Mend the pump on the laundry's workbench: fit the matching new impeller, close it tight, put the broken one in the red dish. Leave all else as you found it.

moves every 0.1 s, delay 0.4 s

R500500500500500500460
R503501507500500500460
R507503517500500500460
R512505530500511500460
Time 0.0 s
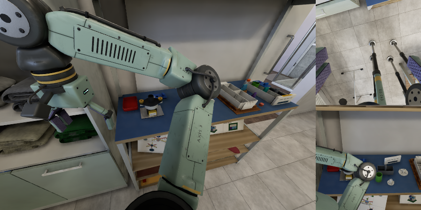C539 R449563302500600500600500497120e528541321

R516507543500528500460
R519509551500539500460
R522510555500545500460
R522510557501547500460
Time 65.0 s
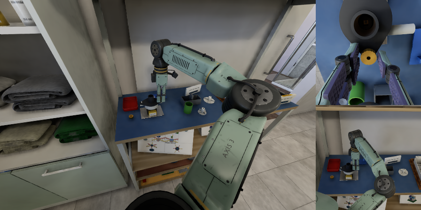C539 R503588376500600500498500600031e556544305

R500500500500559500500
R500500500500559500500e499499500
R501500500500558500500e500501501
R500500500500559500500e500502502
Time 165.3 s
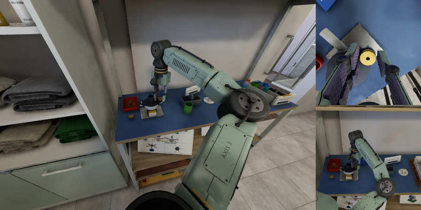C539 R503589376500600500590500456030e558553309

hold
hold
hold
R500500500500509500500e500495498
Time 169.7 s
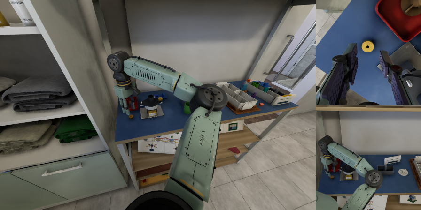C539 R461598362500600500550500586037e540558323

R500504500
R500513499
R500520499
R500521500
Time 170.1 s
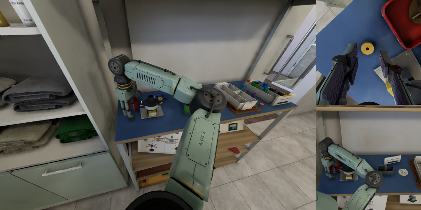C539 R461600362500600500542500591037e541560323

R500516500
R500508500
hold
hold
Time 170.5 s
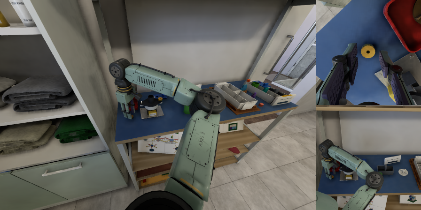C539 R461604361500600500542500591037e541562324

R500500499500500500481
hold
hold
hold
hold
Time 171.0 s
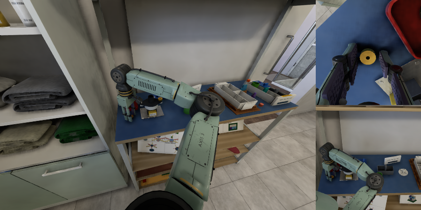C539 R461609361500600500542500591037e542565324

hold
hold
hold
hold
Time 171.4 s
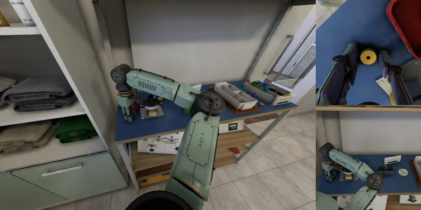C539 R461609361500600500542500591034e542565324

R500500500500500500492
hold
hold
hold
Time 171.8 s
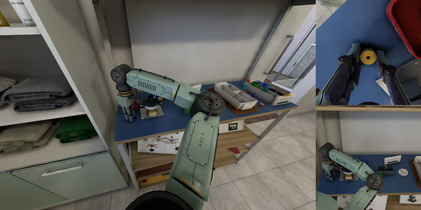C539 R461609361500600500542500591024e542565324

hold
R500491500500492500500e499494499
R500482500500481500500e498488498
R500476500500465500500e497479496
R500473500500453500500e496484498
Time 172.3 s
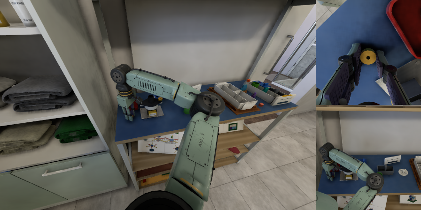C539 R461609361500600500542500591024e542565324

R500472501500448500500e495485498
R500473501500447500500e495484497
R502472501500446500500e496491499
R505473502500445500500e497490498
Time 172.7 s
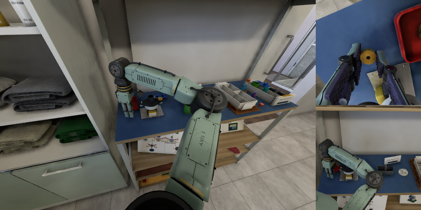C539 R461603361500600500514500599024e541560323

R509476506500445500500e499489496
R513478508500446500500e500495498
R517486511500447500500e505495495
R521494513500447500500e508498495
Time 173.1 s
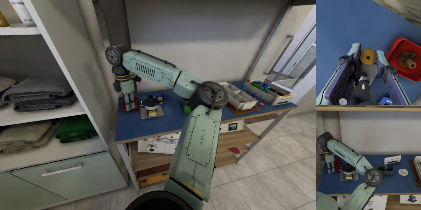C539 R462589361500600500430500571024e539554322

R523500514500446500500e511499493
R522505513500448500500e511503495
R515510509500459500500e508509499
R507513505500471500500
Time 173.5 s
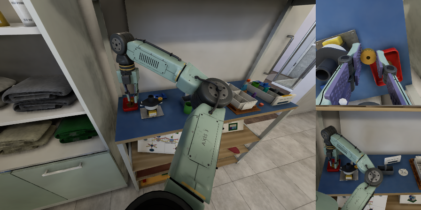C539 R469581366500600500400500497024e540551321

R503509502501485500500
hold
hold
hold
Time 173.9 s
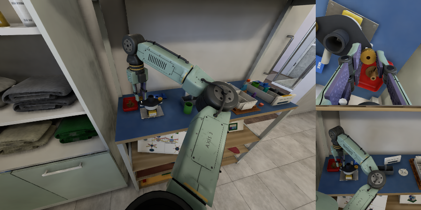C539 R476584370500600499425499434024e544553319

R500500500500499499500
R500502500500497500500
R499504501500495500500
R500505501
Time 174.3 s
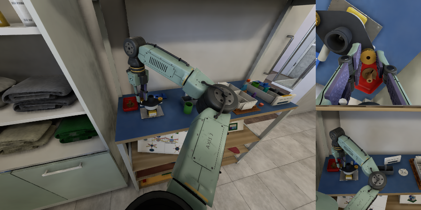C539 R477585370500600500430500428024e545555319

R500505500
R500504499
R500504500
R500503500
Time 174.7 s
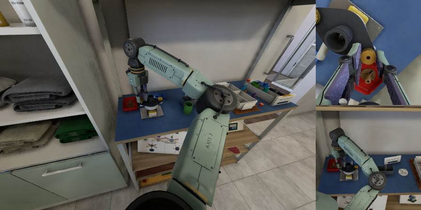C539 R477586371500600500434500425024e545556320

hold
hold
R501502500499524500500e501493497
R501501500500549500500
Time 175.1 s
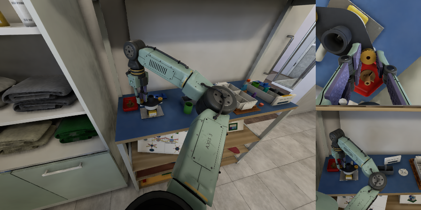C539 R477588371500600500434500425024e545557320

R501501500500557500504e501486494
R500501500500558500500
R500501500500560500500e500484493
R500501500499559500500
R500501500499559500500e499483492
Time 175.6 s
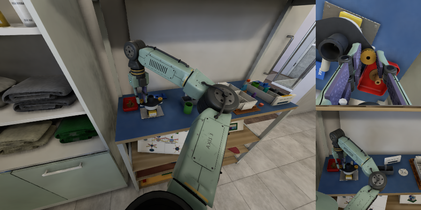C539 R477588371500600500417500444024e546555319

R500501500500558500500
R500501500500560499500e499494498
R500501500500559500500
R500501500500559500500e500502501
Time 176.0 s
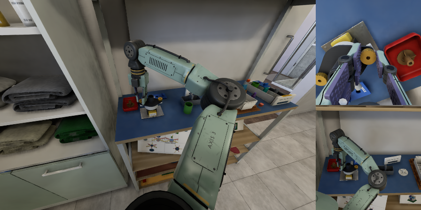C539 R477588371500600500408500540024e546548316

R500501500500559500500
R500501500500558500500e500502501
R500501500500559500500
R500501500500558500500e500501500
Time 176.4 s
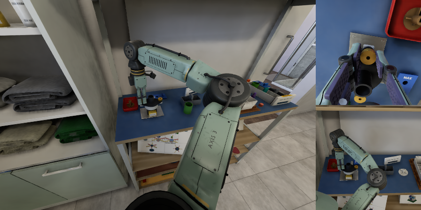C539 R477588371500600500462500593024e545544314

R500501500500559500500
R500501500500558500500e500502501
R500501500500560500500
R500501501500559500500e501502501
